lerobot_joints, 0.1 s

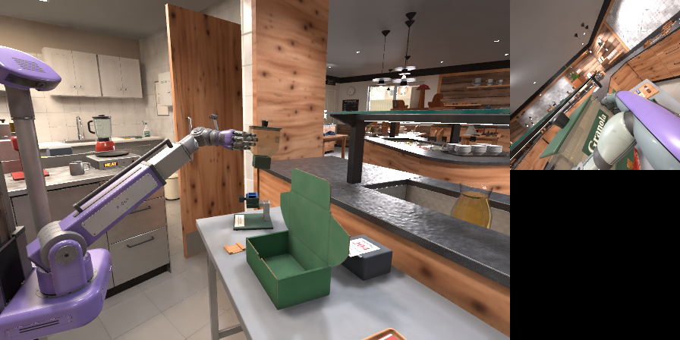R joints -22 120 115 -78 -74 142, 706 47 393, 98 -19 -9, -19 -98 7, 93, tips 15 -12 121, 21 108 115, 4 107 122, -13 110 117, -29 100 99. Torso joints 391. Base. Camera 343 -913 482, 35 91 -21, 93 -36 -1
{"j1.pos": -22.0, "j2.pos": 119.9, "j3.pos": 115.3, "j4.pos": -78.3, "j5.pos": -73.7, "j6.pos": 142.2, "grip.pos": 100, "thumb_x.pos": 14.9, "thumb_y.pos": -12.1, "thumb_z.pos": 121.4, "index_x.pos": 20.7, "index_y.pos": 108.4, "index_z.pos": 115.2, "middle_x.pos": 3.6, "middle_y.pos": 107.3, "middle_z.pos": 122.5, "ring_x.pos": -12.9, "ring_y.pos": 109.8, "ring_z.pos": 116.5, "little_x.pos": -28.9, "little_y.pos": 100.5, "little_z.pos": 99.1, "t1.pos": 391.2, "forward.pos": 0.0, "left.pos": 0.0, "turn_left.pos": 0.0}

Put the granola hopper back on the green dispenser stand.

{"j1.pos": -26.7, "j2.pos": 115.3, "j3.pos": 113.9, "j4.pos": -82.4, "j5.pos": -78.4, "j6.pos": 147.0, "grip.pos": 97, "thumb_x.pos": 12.5, "thumb_y.pos": 29.9, "thumb_z.pos": 120.4, "index_x.pos": 20.4, "index_y.pos": 85.4, "index_z.pos": 120.2, "middle_x.pos": 5.5, "middle_y.pos": 83.0, "middle_z.pos": 124.4, "ring_x.pos": -12.3, "ring_y.pos": 96.7, "ring_z.pos": 120.4, "little_x.pos": -28.7, "little_y.pos": 98.7, "little_z.pos": 100.2, "t1.pos": 391.3, "forward.pos": 0.1, "left.pos": 0.2, "turn_left.pos": 0.0}
